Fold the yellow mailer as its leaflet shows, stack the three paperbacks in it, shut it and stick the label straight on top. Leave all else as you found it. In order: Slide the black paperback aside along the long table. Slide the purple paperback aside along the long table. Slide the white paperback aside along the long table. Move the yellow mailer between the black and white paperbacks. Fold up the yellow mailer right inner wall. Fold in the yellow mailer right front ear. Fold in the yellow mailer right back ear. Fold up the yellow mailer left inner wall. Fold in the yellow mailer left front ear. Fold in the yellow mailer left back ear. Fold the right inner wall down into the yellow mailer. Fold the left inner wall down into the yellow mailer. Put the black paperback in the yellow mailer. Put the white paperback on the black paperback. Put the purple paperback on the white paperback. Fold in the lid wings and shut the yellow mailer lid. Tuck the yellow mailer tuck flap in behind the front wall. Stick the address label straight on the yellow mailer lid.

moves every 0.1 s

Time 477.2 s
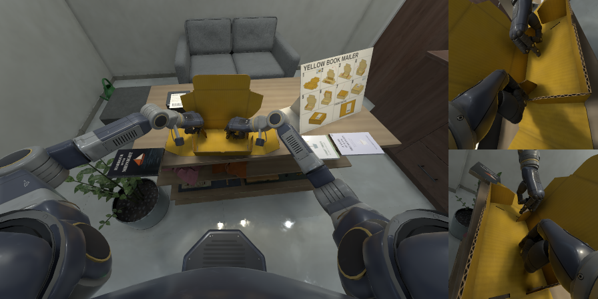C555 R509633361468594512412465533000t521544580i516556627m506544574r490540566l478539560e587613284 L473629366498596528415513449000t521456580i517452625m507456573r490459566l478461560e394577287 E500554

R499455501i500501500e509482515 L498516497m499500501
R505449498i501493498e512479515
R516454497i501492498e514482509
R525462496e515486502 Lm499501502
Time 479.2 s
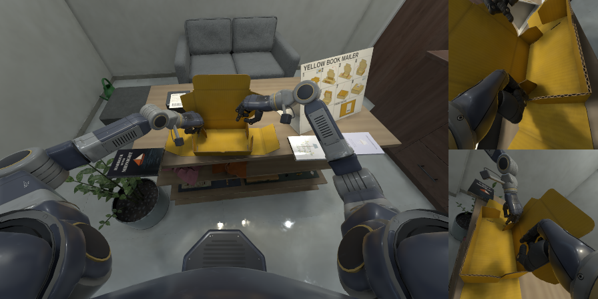C555 R522605359468594512412466533015t519533613i517576629m505549602r490540566l478539560e597602289 L473629366499596529415514449000t521456580i517452625m506457574r490459566l478461560e394578287 E500554

Rt496452521i506537496m501554533 Lm499501502
Rt498467504i506521496m501546514
Rt499484497i503510497m501525501
Lm499501501
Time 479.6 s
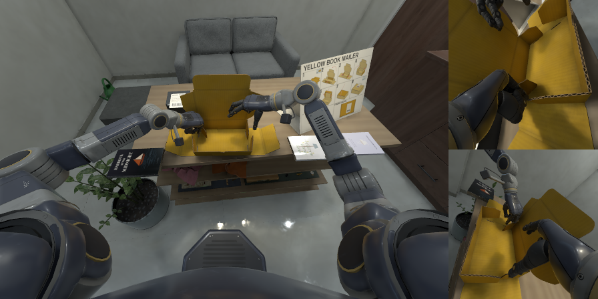C555 R522605359468594512412466533096t516490624i523604625m506603626r490540566l478539560e597602289 L473629366499596529415514449000t521456580i517452625m506457575r490459566l478461560e394578287 E500554

hold
Rt500499500
hold
L499517496
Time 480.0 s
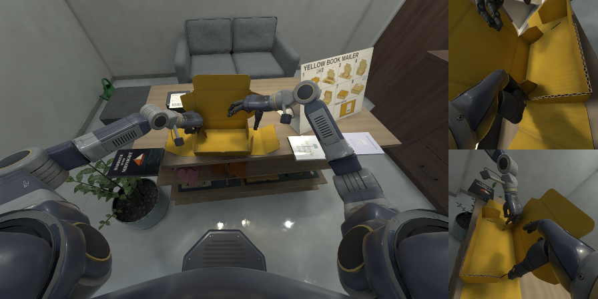C555 R522605359468594512412466533096t515488623i524606624m506606625r490540566l478539560e597602289 L473629366499596529415514449000t521456580i517452625m506457574r490459566l478461560e394578287 E500554

hold
R503500500500500501500t500502500i500497501m500499500 Lm500500501
R511498500501500502500t500507502i500494502m500496501r500500499l501501499
R520497500501499504500t500505501i500495501m500494500r500500499l501500500
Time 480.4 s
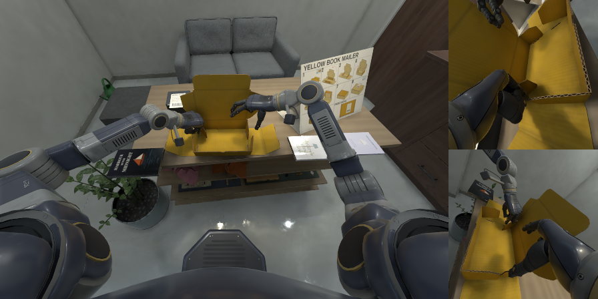C555 R525604359466593513413463532096t515492624i524601626m506603626r490540566l479539559e598602288 L473629366499596529415514449000t521456580i517452625m506457574r490459566l478461560e394578287 E500554

R525496501502499506500t500505501i500498500m500499500r500501500 Lm499500501
R527496501502499506500t500513502i500495501m500496500r500500499l500500499
R528496500502499506500t499503500i500497500m500495500r500500501l500501500
R529496500501499506500t500508501i500496501m500494500r500500499l500500499
